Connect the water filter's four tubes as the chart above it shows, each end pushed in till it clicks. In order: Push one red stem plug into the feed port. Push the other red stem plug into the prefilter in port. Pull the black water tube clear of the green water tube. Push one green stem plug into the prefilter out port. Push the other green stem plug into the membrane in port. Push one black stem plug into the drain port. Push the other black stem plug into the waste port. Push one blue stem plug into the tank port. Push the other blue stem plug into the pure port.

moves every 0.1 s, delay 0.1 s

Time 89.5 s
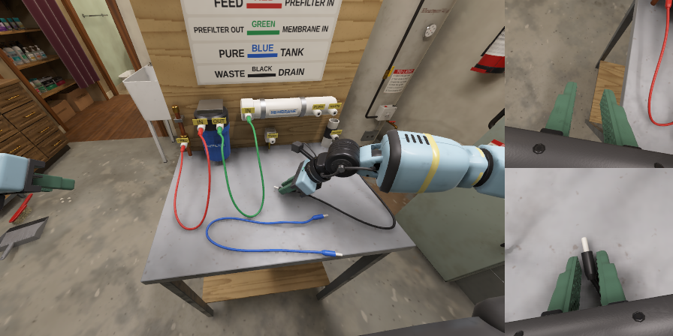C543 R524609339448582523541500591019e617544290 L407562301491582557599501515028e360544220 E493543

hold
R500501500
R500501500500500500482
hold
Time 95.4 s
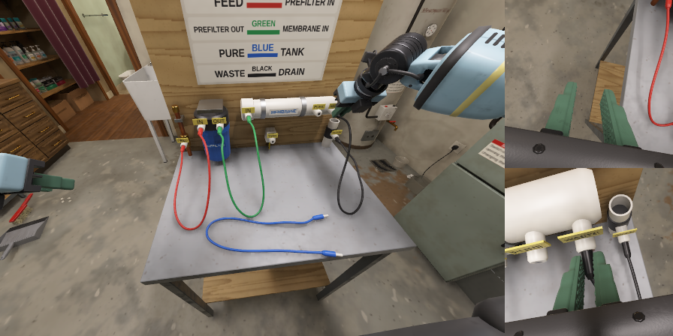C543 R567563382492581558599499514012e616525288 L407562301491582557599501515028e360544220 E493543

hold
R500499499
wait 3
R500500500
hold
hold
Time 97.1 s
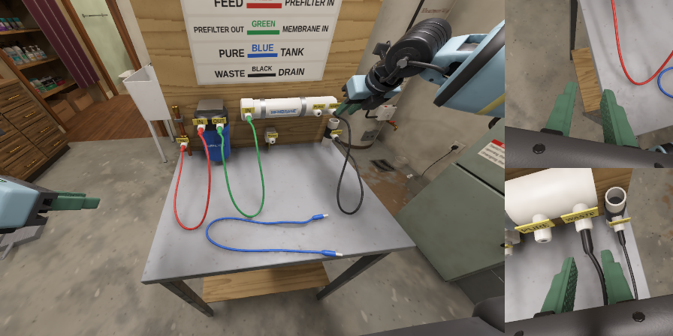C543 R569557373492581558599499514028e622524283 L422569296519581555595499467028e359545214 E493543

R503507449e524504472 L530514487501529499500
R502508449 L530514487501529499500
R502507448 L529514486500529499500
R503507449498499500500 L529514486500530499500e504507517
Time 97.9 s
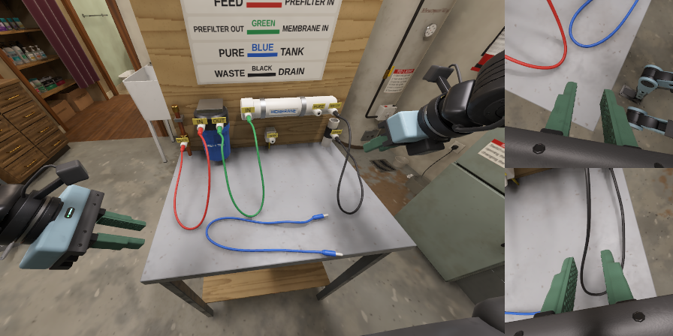C543 R572561331492581557599500515028e641531260 L448581285556580520535499406028e361552224 E493543

R500502489 L539519488500526500500
R500501497 L543520491500523500500
L546520495500516499500
L545519498500508499500
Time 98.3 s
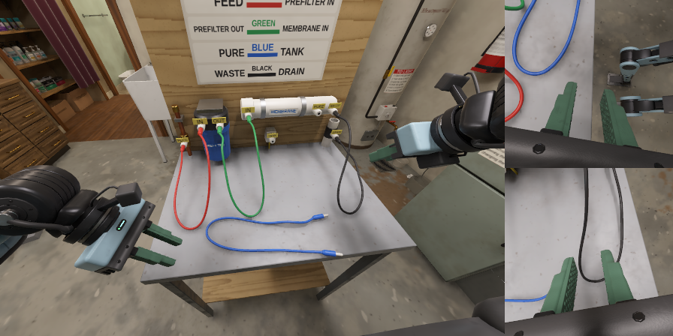C543 R572562326492582557599500515028e642532257 L465589281561580497496499400028e369561241 E493543

L540516500e526513529
L533514502501500500500
L525510502
L519508501
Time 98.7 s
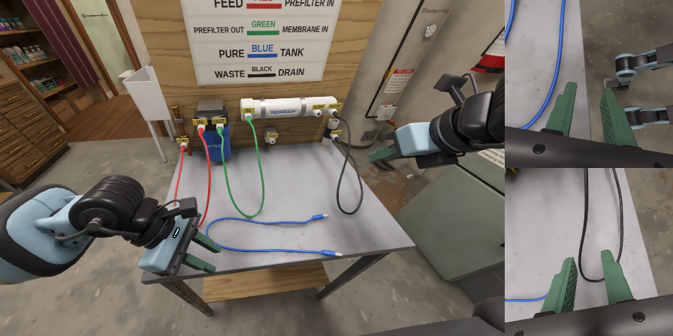C543 R572562326492582557599500515028e642532257 L483597281561579493488500401028e380569255 E493543

L510504501500500500500
hold
hold
hold
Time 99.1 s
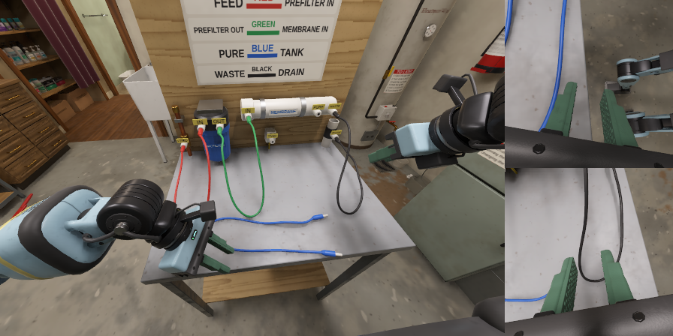C543 R572562326492582557599500515028e642532257 L488599282561579492488500401028e384571259 E493543

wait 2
B500498500
B500493500
B500488500
B500483500
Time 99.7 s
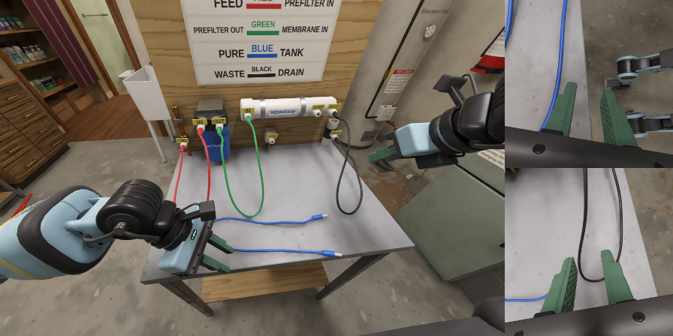C543 R572562326492582557599500515028e643532257 L488599282561579493488500401028e385571259 E493543

B500478500
B500475500
B500472500
B500469500
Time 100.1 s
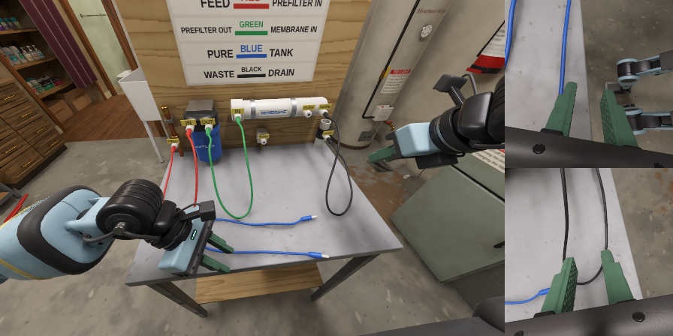C543 R572562326492582557599500515028e642532257 L488599282561579493488500401028e384571259 E493543

B499466500
B499465500
B500464500
B500463501
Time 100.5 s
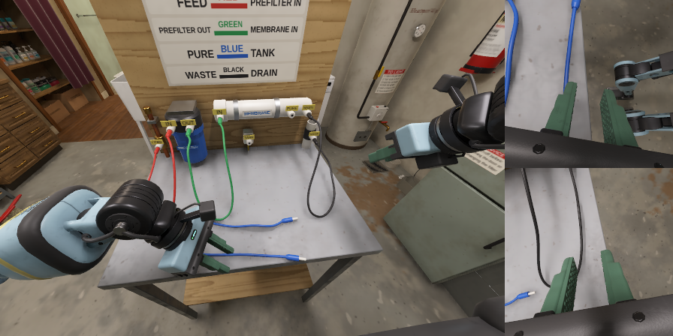C543 R572562326492582557599500515028e642532257 L488599282561579493488500401028e384571259 E493543

B500463501
B500464500
B500466500
B500469500
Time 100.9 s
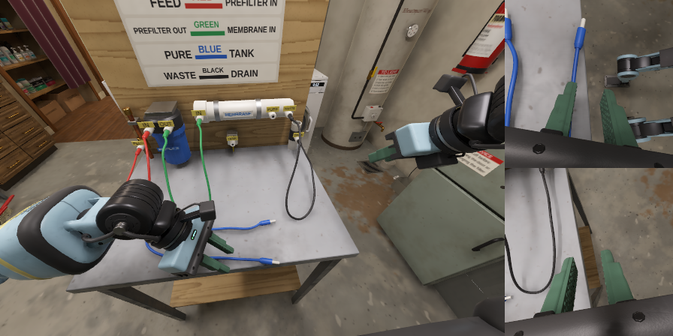C543 R572562326492582557599500515028e642532257 L488599282561579493488500401028e384571259 E493543

B500472500
B500475500
B499479500
B499483500
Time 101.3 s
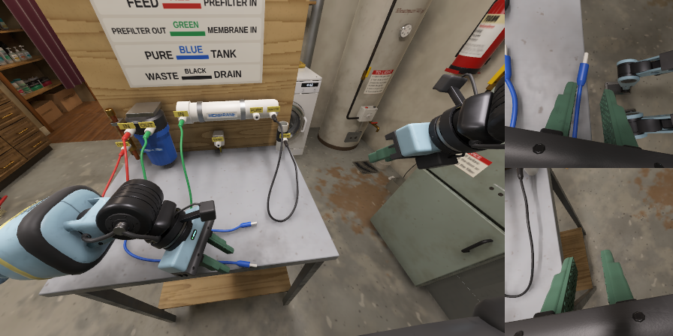C543 R572562326492582557599500515028e642532257 L488599282561579493488500401028e384571259 E493543

B500488500
B500493500
hold
hold
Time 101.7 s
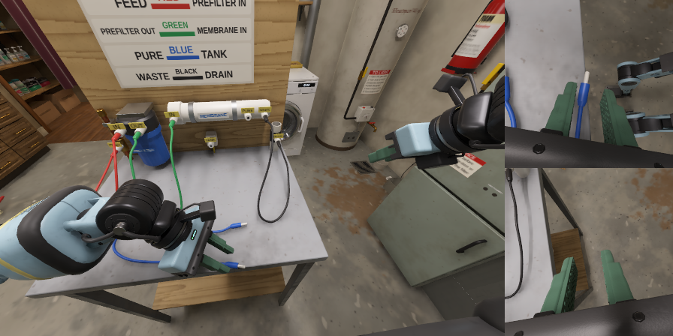C543 R572562326492582557599500515028e642532257 L488599282560579493488500401028e384571258 E493543

L500501500500500500494
L502507501
L504513501500499500500
L503516501
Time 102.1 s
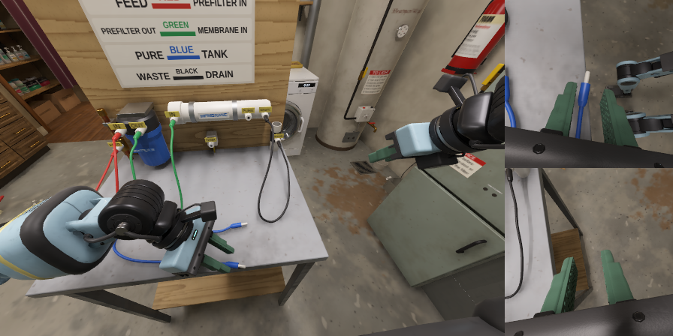C543 R572562326492582557599500515028e642532257 L488601282560579492488500401028e385572259 E493543

L502516501
L501514500
L500510500
L500505500
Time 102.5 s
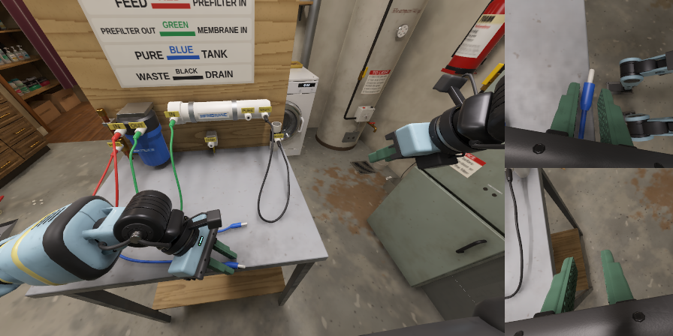C543 R572562326492582557599500515028e642532257 L489607282561579493489500401022e385575257 E493543

hold
hold
L500500500500500500478
hold
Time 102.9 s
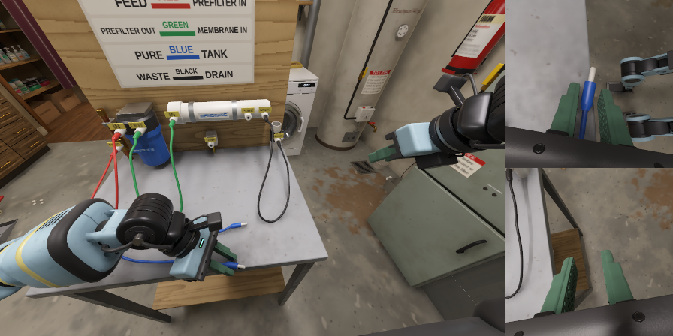C543 R572562326492582557599500515028e642532257 L489609282561579493489500401022e385576257 E493543

hold
hold
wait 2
L499491501501498501500
L498481504501496503500
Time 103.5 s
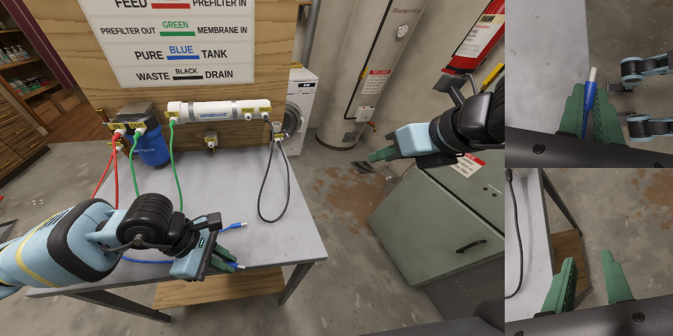C543 R572562326492582557599500515028e642532257 L489609282561579493489500401012e385576257 E493543

L496479512500490503500
L496482521500483502500
L495488529500476502500
L495494534500473501500
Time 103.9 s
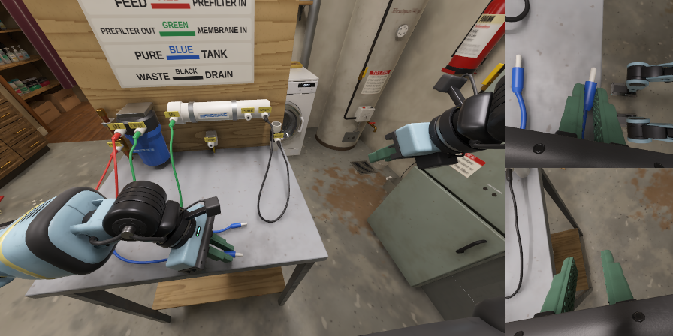C543 R572562326492582557599500515028e642532257 L487601287558581503504500400012e385572259 E493543

L494497536500472500500e502497503
L494497535500471499500e504497505
L493497535501471500500
L492497535501471500500
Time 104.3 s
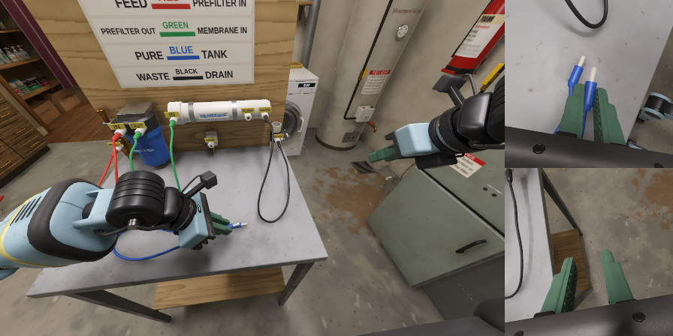C543 R572562326492582557599500515028e642532257 L485599302551582525545499411012e386570261 E493543

L492496536500471500500
L491497537500471500500
L490497538500471500500
L488496540500472500500
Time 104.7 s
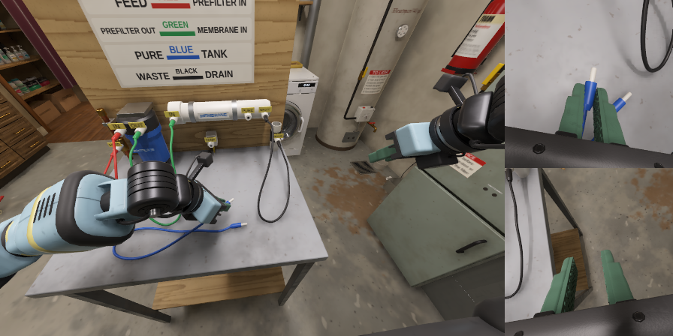C543 R572562326492582557599500515028e642532257 L480597318536582545579500438012e392571266 E493543

L486496543501472500500
L484495545501472500500
L482495546500473500500e521491516
L481495547500475501500
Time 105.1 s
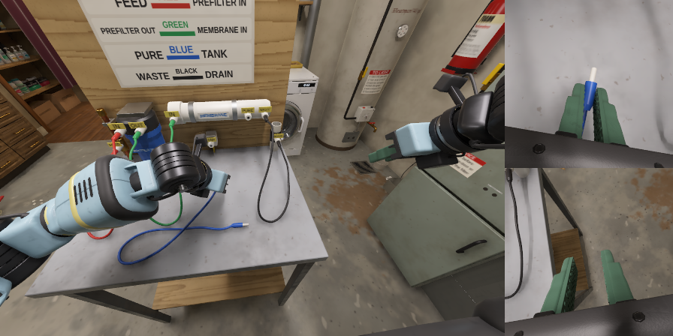C543 R572562326492582557599500515028e642532257 L474596336514582556597499476012e400570272 E493543

L482495546500479501500
L483495544501482500500
L485497538501489500500
L488498531500496500500
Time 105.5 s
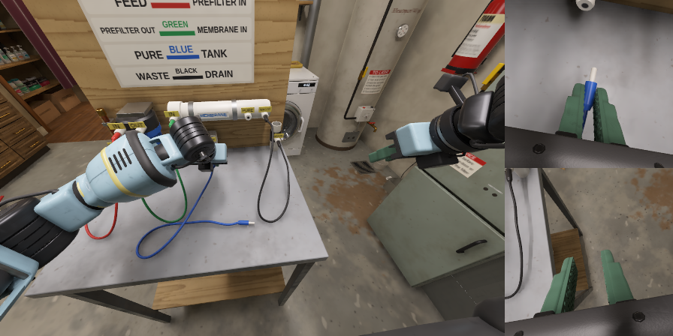C543 R572562326492582557599500515028e642532257 L465593356495582557600500510012e410566279 E493543

L492498523500499500500
L495499516
L497499508
hold
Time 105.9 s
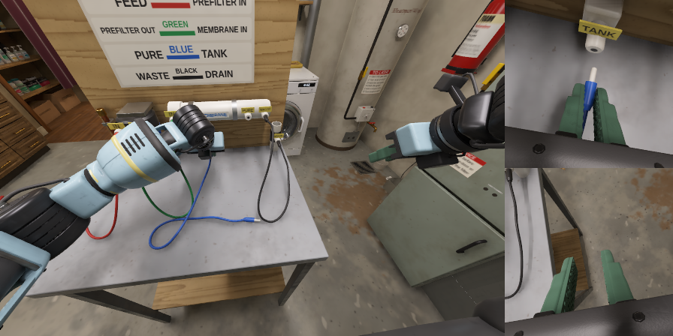C543 R572562326492582557599500515028e642532257 L461593367492582557599500514012e414563281 E493543

hold
hold
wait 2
L499501503500499500500
L497501506501498500500
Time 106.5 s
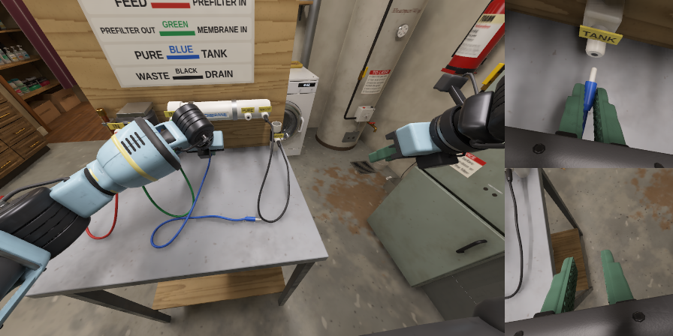C543 R572562326492582557599500515028e642532257 L461593367492582557599500514012e414563281 E493543

L497500507
L498500507
L499500506
L499500506
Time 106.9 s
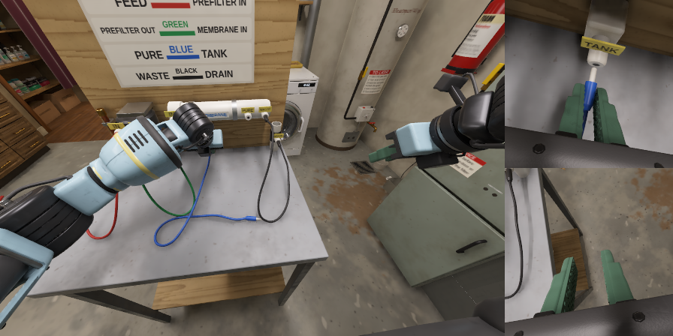C543 R572562326492582557599500515028e642532257 L460593370491581557599500515012e415563282 E493543

L499499506
L499499507
L498500508
L498500509
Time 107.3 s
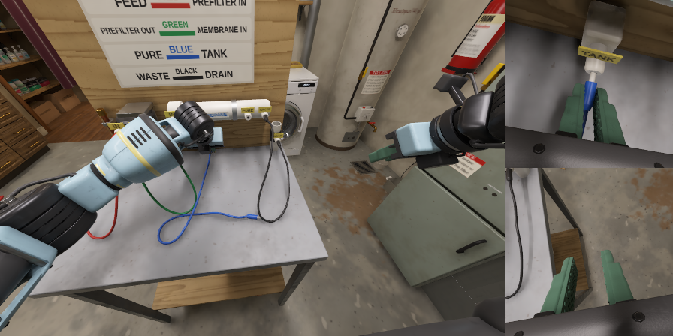C543 R572562326492582557599500515028e642532257 L459593373492582557599500515012e416562283 E493543

L498500510
L498500510
L497500510
L497500510
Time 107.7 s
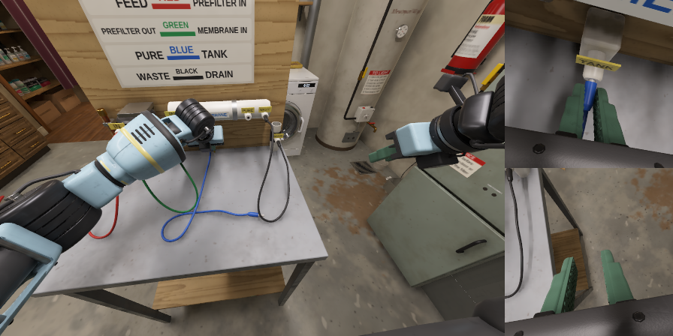C543 R572562326492582557599500515028e642532257 L459593376492582556599500515012e419561284 E493543

hold
hold
hold
hold
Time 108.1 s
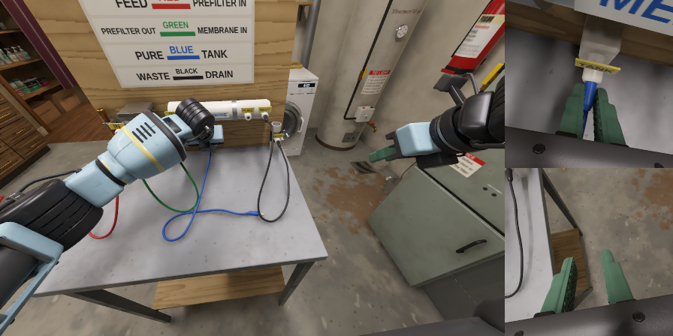C543 R572562326492582557599500515028e642532257 L459593376492582556599500515012e419561284 E493543

hold
hold
L498500504
L498500500
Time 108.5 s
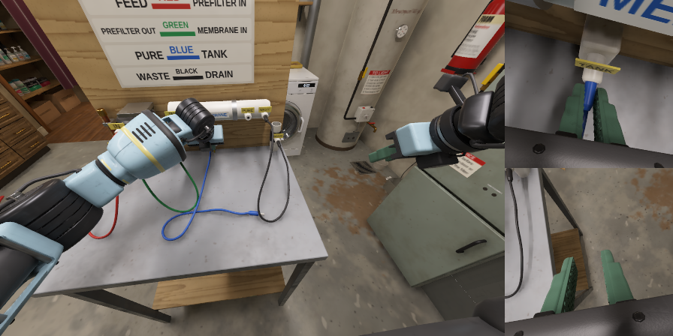C543 R572562326492582557599500515028e642532257 L459593376492582556599500515012e419561284 E493543

L499500498
L499500497
hold
hold
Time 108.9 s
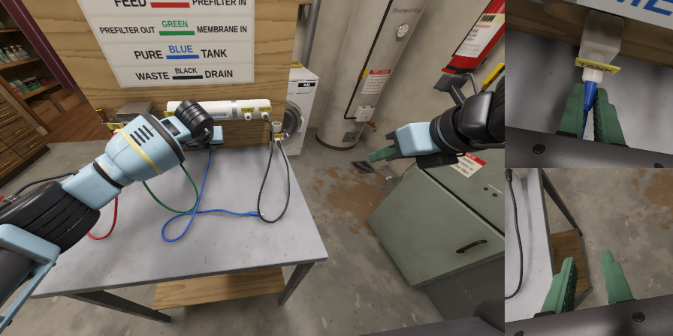C543 R572562326492582557599500515028e642532257 L459593375492581558599500515012e418561283 E493543

L500499499500500500500
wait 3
L500500500
hold
hold
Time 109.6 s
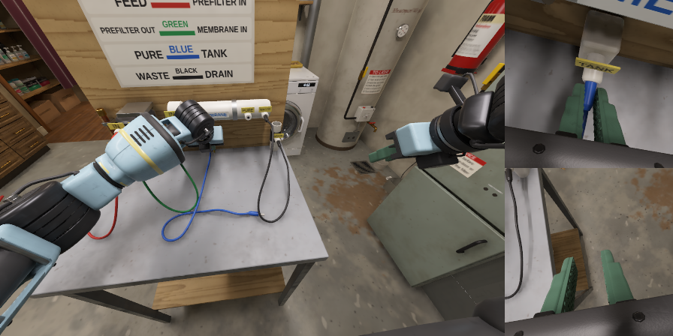C543 R572562326492582557599500515028e642532257 L459593375492581558599499515012e418561283 E493543

hold
L500500500500500500516
hold
hold
hold
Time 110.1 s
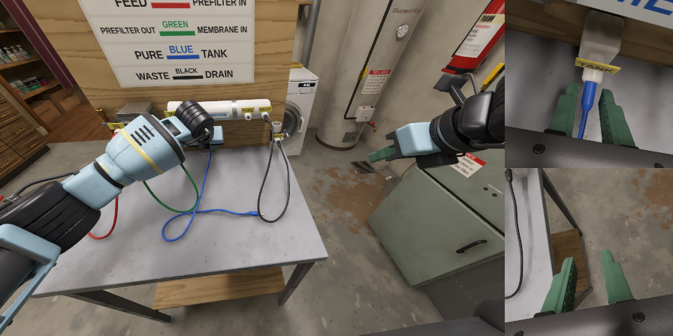C543 R572562326492582557599500515028e642532257 L459593375492581558599499515028e418561283 E493543

hold
L500495495
L500487489
L505481484
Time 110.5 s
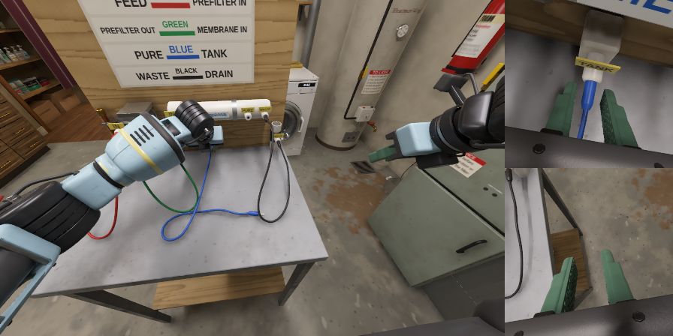C543 R572562326492582557599500515028e642532257 L459592375492581558599500515028e418561283 E493543

L513478479
L524479473499502500500
L532482469499504501500
L534487465499512501500
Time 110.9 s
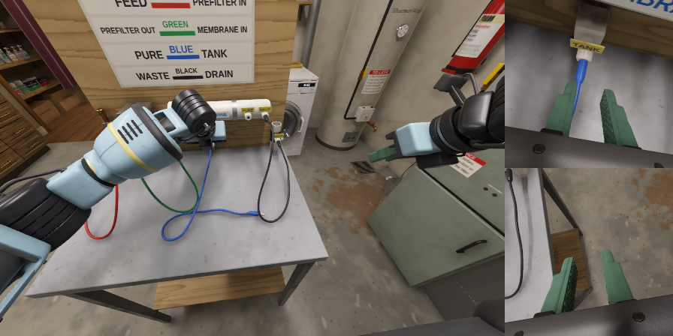C543 R572562326492582557599500515028e642532257 L465583366493581558599499514028e416559283 E493543

L530494461499521500500
L522501461499527500500
L517505463499530500500
L515507464499532500500
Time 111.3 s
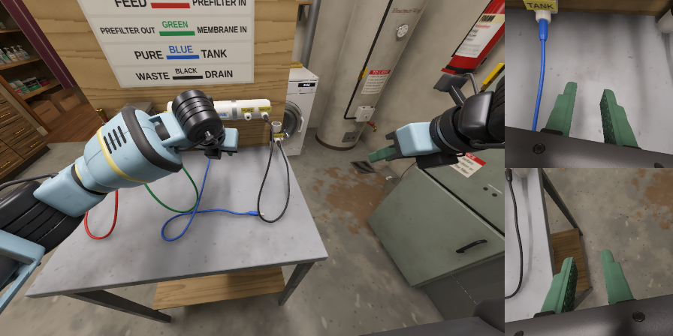C543 R572562326492582557599500515028e642532257 L479580350508582557599500486028e412560281 E493543

L514508466499532500500
L512509468500532500500
L510509473500531499500
L509510477499531499500
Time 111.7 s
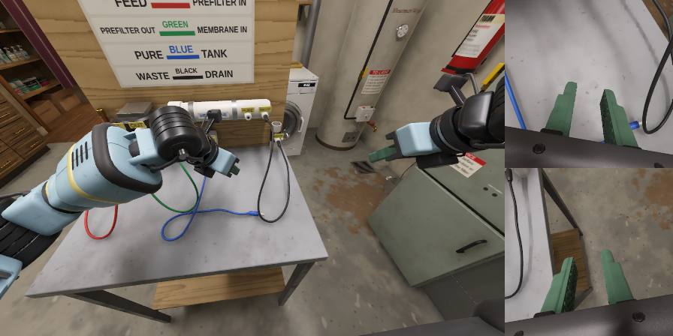C543 R572562326492582557599500515028e642532257 L485583335533582547582501442028e403565276 E493543

L508511480500531499500
L505512482500530499500
L504512484500531499500
L504513485500531499500
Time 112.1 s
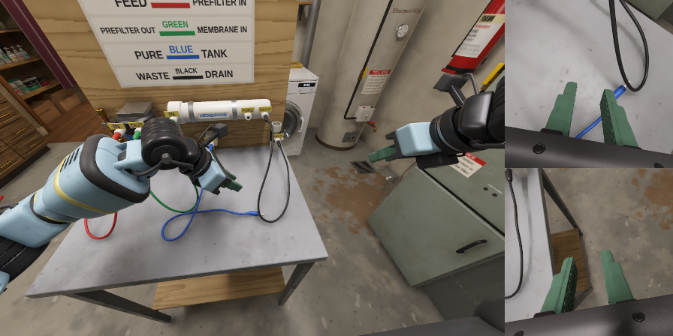C543 R572562326492582557599500515028e642532257 L489587325551581527547500412028e399568272 E493543

L504513485500531499500
L505515486500529500500
L507518488500524500500
L510519491500516500500
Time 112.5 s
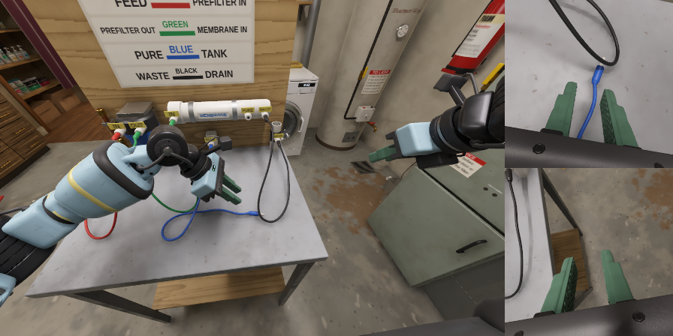C543 R572562326492582557599500515028e642532257 L491593319559581502503500400028e401571272 E493543

L510518495500507500500
L508512498
hold
hold
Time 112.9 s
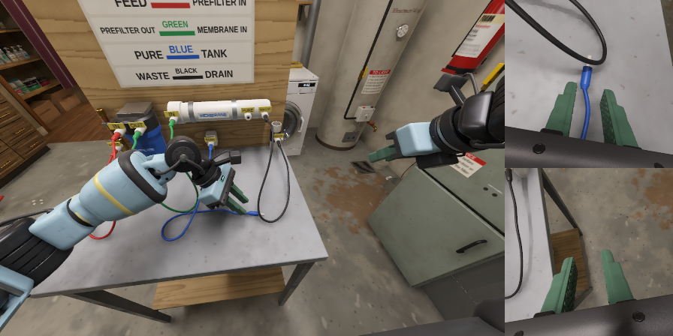C543 R572562326492582557599500515028e642532257 L495601316559580493488500401028e404574273 E493543

L501501500500500500494
L503504501
L506507501500499501500
L509510500500498501500
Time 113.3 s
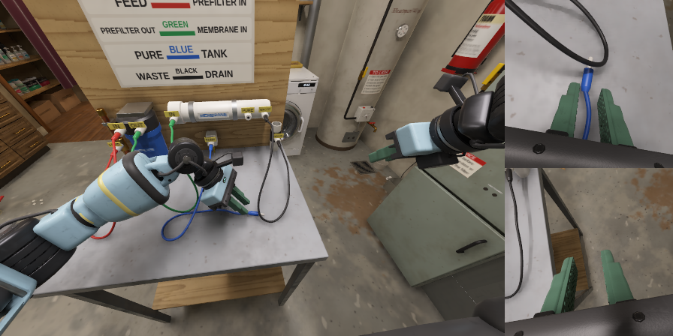C543 R572562326492582557599500515028e642532257 L496602317559581493489500401022e405575273 E493543

L511512500501498501500
L510512500
L508510499
L505508499
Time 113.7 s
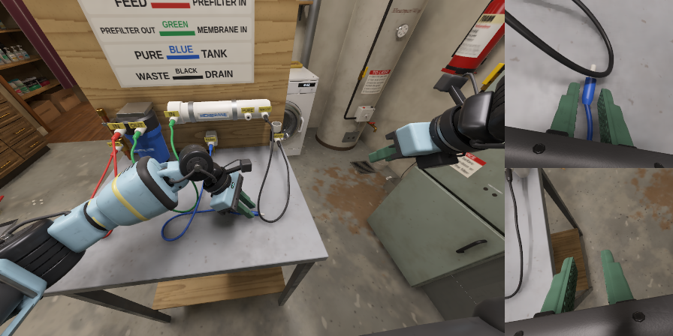C543 R572562326492582557599500515028e642532257 L500607317558581495491500400022e408577274 E493543

L503505500
L502503500
L501501500
L501501500500500500478
hold
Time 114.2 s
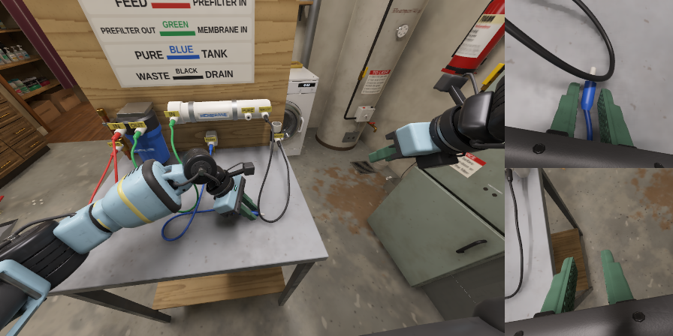C543 R572562326492582557599500515028e642532257 L501609317558581495491500400022e409578274 E493543

hold
hold
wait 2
L494499501
L486497502
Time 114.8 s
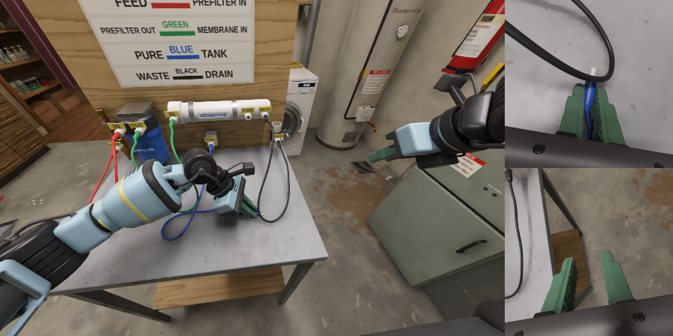C543 R572562326492582557599500515028e642532257 L501609317558581495491500400011e409578274 E493543

L480493502500499501500
L478487502500497501500
L482475502500493501500
L488464504499487500500
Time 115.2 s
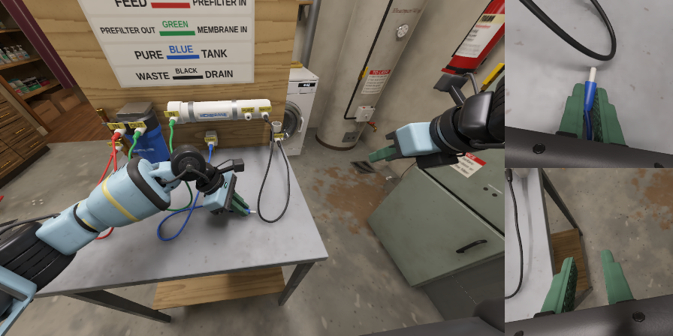C543 R572562326492582557599500515028e642532257 L494605317557582496493501400011e404576272 E493543

L492460508500480500500
L494460512500474500500
L497465515500470500500
L499472516500470500500
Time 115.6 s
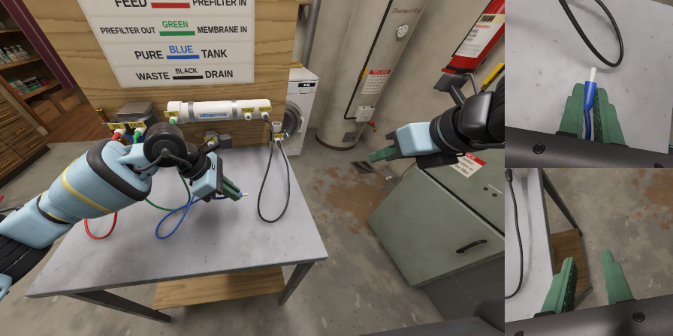C543 R572562326492582557599500515028e642532257 L489589321556582513522500402011e399568272 E493543

L500476517500469500500
L500478518500469500500
L500479519500469499500
L500479520500469500500
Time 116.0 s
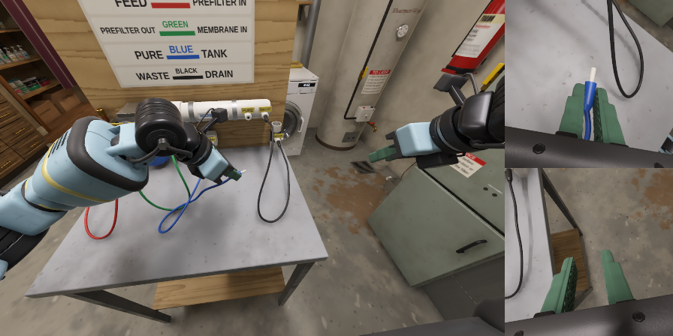C543 R572562326492582557599500515028e642532257 L489578328544582536563500422011e401561276 E493543

L502480522500469500500
L505481526500469500500
L508484531500469500500
L511486535501470500500
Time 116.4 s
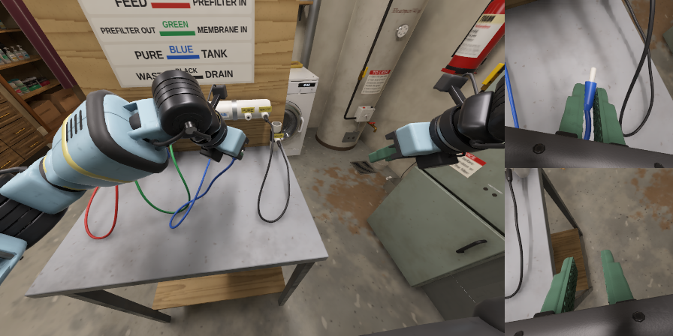C543 R572562326492582557599500515028e642532257 L489569338523582552591500459011e411554282 E493543

L514489537501472500500
L515491536500475500500
L512494532500481500500
L508496528501486500500
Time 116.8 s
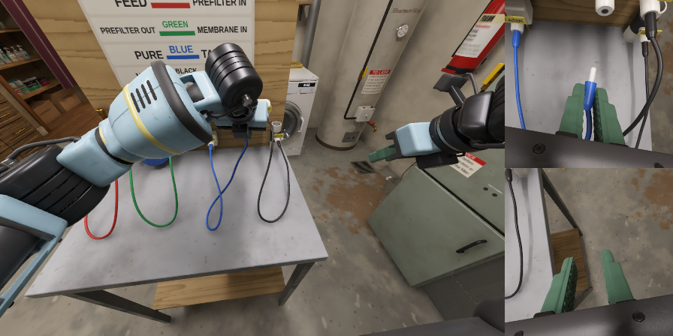C543 R572562326492582557599500515028e642532257 L494564354500582557600500500011e431546288 E493543

L503498522501493500500
L500500516500498500500
L499501509
L500500503
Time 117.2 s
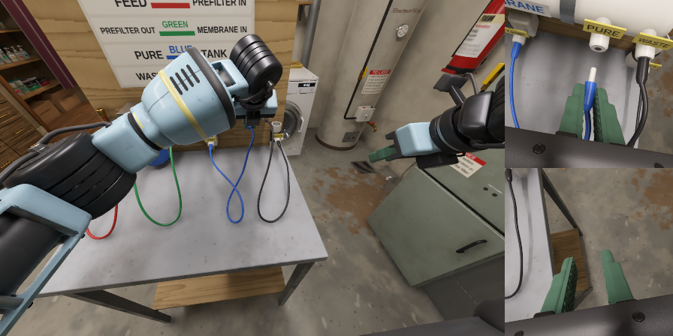C543 R572562326492582557599500515028e642532257 L496563364492582557599500514011e442541289 E493543

hold
L500500500
hold
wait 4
L500500504
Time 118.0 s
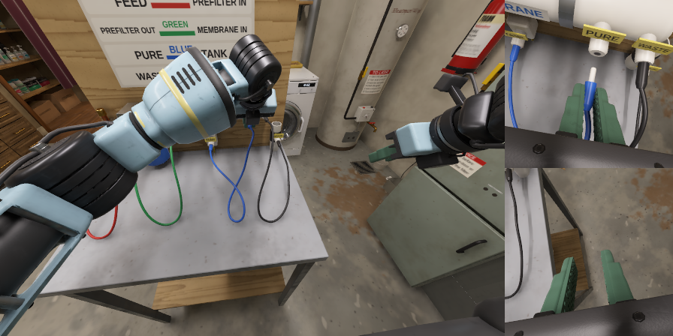C543 R572562326492582557599500515028e642532257 L496563364492582557599500514011e442541289 E493543

L499500508
L499500508
L499500507
L499500506
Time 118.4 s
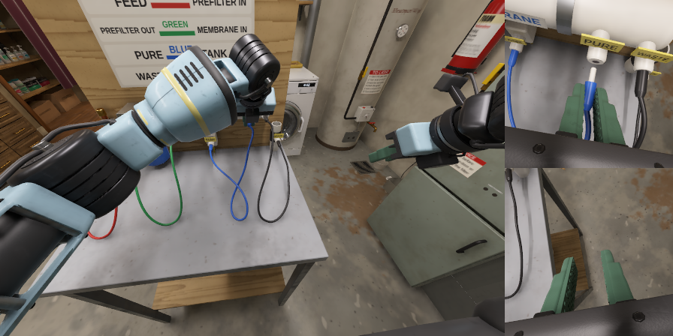C543 R572562326492582557599500515028e642532257 L496563367492582557599500514011e444541289 E493543

L500500506
L500500506
L499500507
L499500508
